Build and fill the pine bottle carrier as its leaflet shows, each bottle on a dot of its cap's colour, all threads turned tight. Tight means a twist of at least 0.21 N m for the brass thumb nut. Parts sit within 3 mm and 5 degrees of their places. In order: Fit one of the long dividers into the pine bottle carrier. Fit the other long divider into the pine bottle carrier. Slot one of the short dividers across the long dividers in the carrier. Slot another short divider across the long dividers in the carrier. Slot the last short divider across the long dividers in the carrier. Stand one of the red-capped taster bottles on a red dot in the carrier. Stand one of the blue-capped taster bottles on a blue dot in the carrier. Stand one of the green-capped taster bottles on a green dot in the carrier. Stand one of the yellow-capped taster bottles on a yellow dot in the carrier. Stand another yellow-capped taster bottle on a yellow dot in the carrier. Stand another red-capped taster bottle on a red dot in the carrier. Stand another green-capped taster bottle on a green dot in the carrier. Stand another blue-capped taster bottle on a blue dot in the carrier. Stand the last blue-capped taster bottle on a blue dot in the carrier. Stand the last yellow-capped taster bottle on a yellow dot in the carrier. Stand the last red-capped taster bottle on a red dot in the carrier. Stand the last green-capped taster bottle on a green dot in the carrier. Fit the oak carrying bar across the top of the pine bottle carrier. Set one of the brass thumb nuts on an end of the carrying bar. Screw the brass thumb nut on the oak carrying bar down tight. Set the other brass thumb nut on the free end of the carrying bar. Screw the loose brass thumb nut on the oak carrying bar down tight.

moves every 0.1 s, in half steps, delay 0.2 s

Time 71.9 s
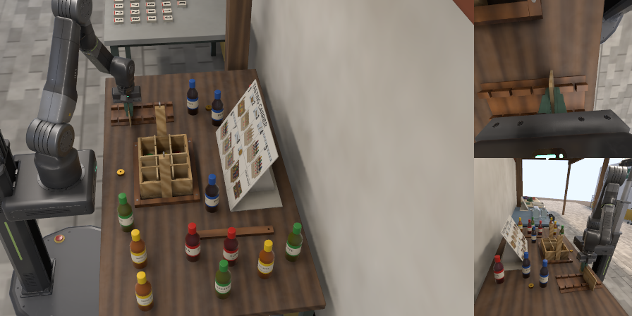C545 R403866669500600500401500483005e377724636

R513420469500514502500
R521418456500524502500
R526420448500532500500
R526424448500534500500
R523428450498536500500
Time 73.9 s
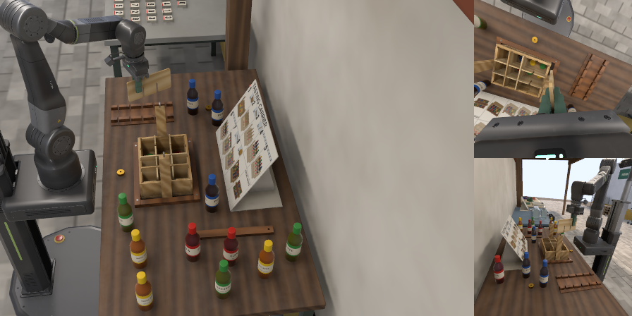C545 R424803629500600500445500584005e361702576

R523510454498532500500
R518528460498526500500
R515550467500520500500
R512576477500512500500
R508594485500506500500
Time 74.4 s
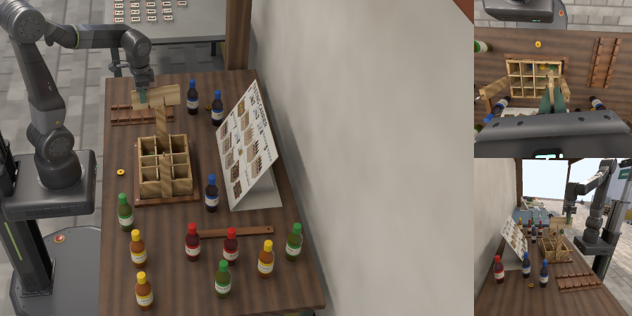C545 R430808616499600500476500597005e362702576

R505600490500506498500
R505596488500506498500
R503580490
R503560492500502500500
R501538494
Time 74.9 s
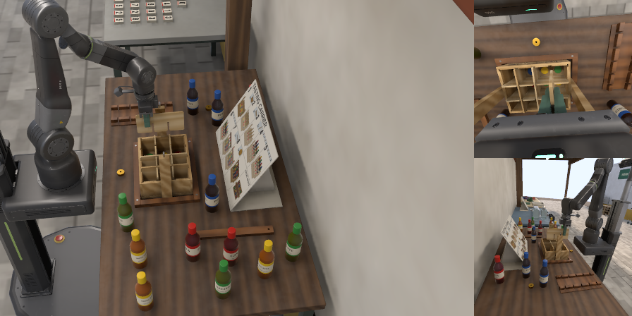C545 R432833612499600500482500598005e378705589

R498522496
hold
R500500500500500498500
hold
hold
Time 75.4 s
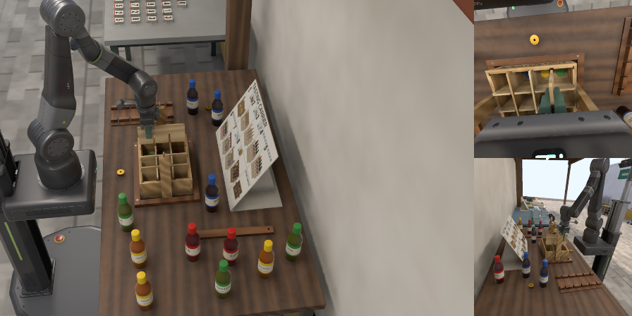C545 R432841611499600500483500599005e383707592

hold
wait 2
R500502498500500504500
R502506498499500508500
R502510498499502510500
R500514498499500508500
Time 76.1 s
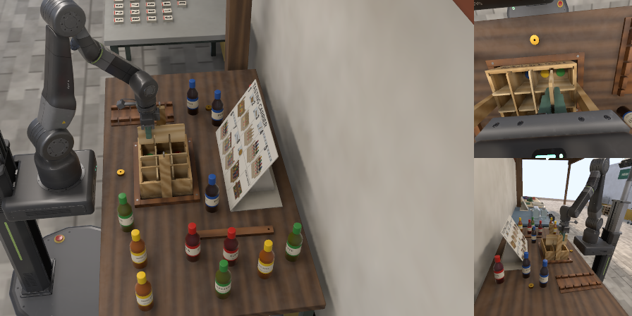C545 R433842611497600500483500599005e385707593

R500516500499500506500
R498518498
R500516498
R502514500
R504512500500500498500
